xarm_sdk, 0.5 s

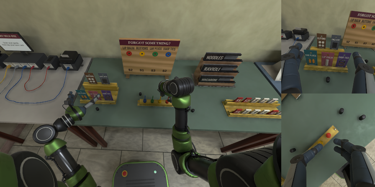R 498 -179 123, 22 -22 -95, -70 -72 0, 28, tips 0 -23 145, 12 22 147, -12 22 147. L 485 282 182, 98 -8 -17, -9 -100 0, 126, tips 0 75 145, 12 -74 147, -12 -74 147. Base. Head -3 54. Camera 105 -3 703, 59 -3 -81, -5 -100 0
right.set_servo_cartesian([497.6, -178.7, 123.1, 179.9, -18.2, -44.1])
right.set_gripper_position(187)
right.move_thumb(0.0, -22.8, 145.5)
right.move_index(11.5, 22.1, 146.8)
right.move_middle(-11.5, 22.1, 146.8)
left.set_servo_cartesian([485.3, 281.7, 182.2, -179.3, -80.2, -5.6])
left.set_gripper_position(850)
left.move_thumb(0.0, 75.2, 145.4)
left.move_index(11.5, -74.1, 146.5)
left.move_middle(-11.5, -74.1, 146.5)
base.move(0.0, 0.0, 0.0)
head.move(-2.7, 53.8)

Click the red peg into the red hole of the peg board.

right.set_servo_cartesian([521.1, -199.9, 64.7, 179.9, -1.0, -43.5])
right.set_gripper_position(190)
right.move_thumb(0.0, -23.4, 145.5)
right.move_index(11.5, 22.0, 147.0)
right.move_middle(-11.5, 22.0, 147.0)
left.set_servo_cartesian([485.6, 281.6, 182.1, -179.2, -80.2, -5.7])
base.move(0.0, -0.2, 0.0)
